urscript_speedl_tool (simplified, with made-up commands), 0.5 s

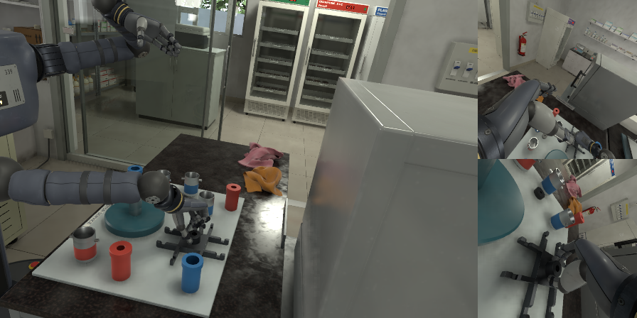R -51 551 713, 34 94 -9, 38 -5 92, 29, tips 15 24 124, 24 68 125, 6 68 125, -10 40 65, -21 39 59. L -220 100 982, 49 55 -68, -80 -2 -60, 96, tips 15 12 123, 21 -106 124, 4 -106 125, -13 -107 122, -28 -104 102. Camera 599, 5 40 92, 99 -13 0

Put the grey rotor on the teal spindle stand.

right: speedl(in_tool([-0.015, 0.002, -0.043, 0.00, 0.00, 0.00]), a=5)
right: rq_move(221)
right: set_thumb([0.003, 0.024, -0.012])
right: set_index([-0.002, -0.017, -0.005])
right: set_middle([-0.001, -0.016, -0.006])
right: set_ring([0.000, 0.000, -0.007])
right: set_little([0.002, 0.001, -0.007])
left: speedl(in_tool([0.000, -0.001, 0.000, 0.00, 0.00, 0.00]), a=5)
left: rq_move(0)
left: set_thumb([0.000, 0.000, 0.000])
left: set_index([0.000, 0.000, 0.000])
left: set_middle([0.000, 0.000, 0.000])
left: set_ring([0.000, 0.000, 0.000])
left: set_little([0.000, 0.000, 0.000])
